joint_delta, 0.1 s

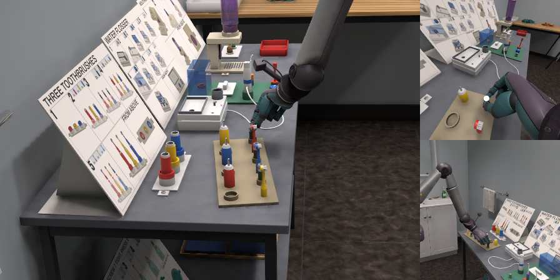R joints 21 47 -2 112 61 -33 21, 514 -272 55, 51 -8 -86, -15 -99 0, 2, tips 15 33 124, 16 57 125, 7 44 71, -10 40 63, -21 40 56. Torso joints 700. Base. Camera 817 1308 718, -11 -91 -40, -99 14 -5

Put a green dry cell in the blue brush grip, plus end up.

R500500500500500500500498t501512497i502488496m500500498r500500498l501501498 B500500500
